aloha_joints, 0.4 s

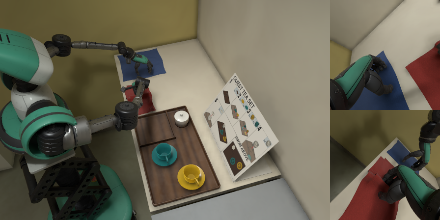R joints 78 2 -100 56 103 -39 -36, 511 148 15, 0 0 -100, 18 98 0, 30, tips 15 21 125, 21 66 126, 4 66 125, -13 65 122, -28 73 110. L joints 76 48 -91 64 87 -34 -2, 639 305 30, 0 0 -100, -95 32 0, 56, tips 15 -11 124, 21 -82 125, 4 -82 125, -13 -82 122, -28 -84 109. Torso joints 284. Base. Camera 106 -910 1142, 32 58 -75, 85 -53 -5
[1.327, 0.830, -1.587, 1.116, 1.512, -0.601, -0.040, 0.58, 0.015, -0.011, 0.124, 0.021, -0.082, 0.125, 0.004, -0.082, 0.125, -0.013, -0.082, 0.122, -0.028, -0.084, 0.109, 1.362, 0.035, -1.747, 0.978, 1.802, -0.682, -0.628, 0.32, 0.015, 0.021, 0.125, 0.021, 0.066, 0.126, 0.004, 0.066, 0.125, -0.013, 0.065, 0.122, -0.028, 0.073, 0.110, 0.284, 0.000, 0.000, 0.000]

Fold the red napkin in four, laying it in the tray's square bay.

[1.326, 0.827, -1.585, 1.110, 1.516, -0.602, -0.045, 0.58, 0.015, -0.011, 0.124, 0.022, -0.082, 0.125, 0.004, -0.082, 0.126, -0.013, -0.083, 0.122, -0.028, -0.085, 0.109, 1.354, 0.032, -1.748, 0.969, 1.804, -0.682, -0.637, 0.15, 0.015, 0.029, 0.125, 0.021, 0.057, 0.126, 0.004, 0.058, 0.125, -0.013, 0.056, 0.122, -0.028, 0.065, 0.110, 0.284, 0.000, 0.000, 0.000]
